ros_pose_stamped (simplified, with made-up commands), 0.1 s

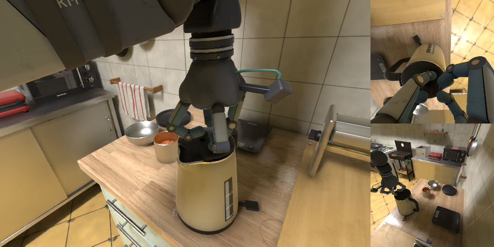R 494 -140 221, 4 -2 -100, -64 77 -4, 6, tips 0 2 146, 23 0 108, 0 23 108, -23 0 108. Base. Camera 260 -270 410, 68 56 -48, 61 -79 -6
pose: {position: {x: 0.4940, y: -0.1402, z: 0.2213}, orientation: {x: -0.341, y: 0.940, z: -0.014, w: 0.014}}
gripper: {position: 0.0056}
thumb: {thumb_x: 0.0000, thumb_y: 0.0015, thumb_z: 0.1458}
index: {index_x: 0.0232, index_y: 0.0001, index_z: 0.1082}
middle: {middle_x: 0.0001, middle_y: 0.0231, middle_z: 0.1084}
ring: {ring_x: -0.0233, ring_y: 0.0000, ring_z: 0.1083}
base: {forward: 0.0000, left: 0.0000, turn_left: 0.000}

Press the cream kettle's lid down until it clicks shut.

pose: {position: {x: 0.4930, y: -0.1390, z: 0.2133}, orientation: {x: -0.341, y: 0.940, z: -0.013, w: 0.013}}
gripper: {position: 0.0074}
thumb: {thumb_x: 0.0000, thumb_y: 0.0000, thumb_z: 0.1468}
index: {index_x: 0.0234, index_y: 0.0002, index_z: 0.1081}
middle: {middle_x: 0.0001, middle_y: 0.0240, middle_z: 0.1088}
ring: {ring_x: -0.0234, ring_y: 0.0001, ring_z: 0.1082}
base: {forward: 0.0001, left: 0.0000, turn_left: 0.000}
